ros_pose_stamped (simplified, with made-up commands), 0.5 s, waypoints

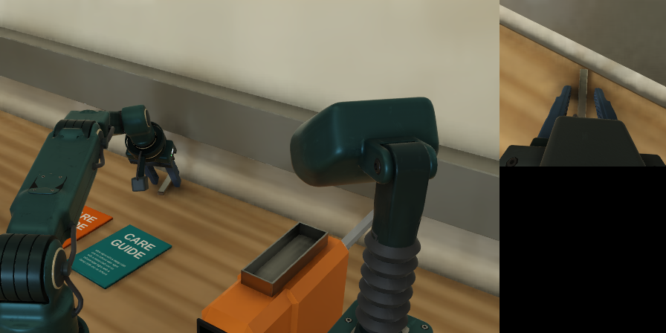R 494 249 16, 55 24 -80, 40 -92 0, 35. Camera -325 -512 623, 73 50 -46, 57 -82 2
pose: {position: {x: 0.4939, y: 0.2494, z: 0.0162}, orientation: {x: -0.930, y: -0.194, z: -0.307, w: 0.064}}
gripper: {position: 0.0350}

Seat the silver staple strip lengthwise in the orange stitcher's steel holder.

pose: {position: {x: 0.4940, y: 0.2493, z: 0.0161}, orientation: {x: -0.930, y: -0.194, z: -0.307, w: 0.064}}
gripper: {position: 0.0049}
